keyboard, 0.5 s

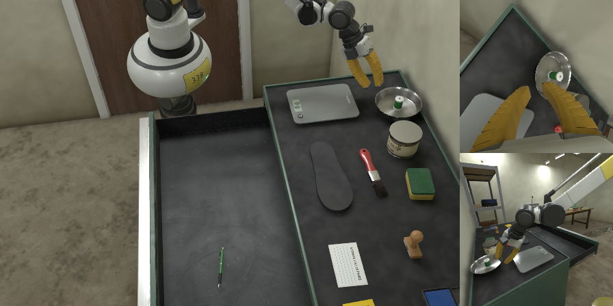R 407 1159 1349, 43 84 -31, 68 -53 -50, 28. Camera 2082, -4 74 68, 100 6 0

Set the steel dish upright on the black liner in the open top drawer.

> d21 f40 s14 q1 x1
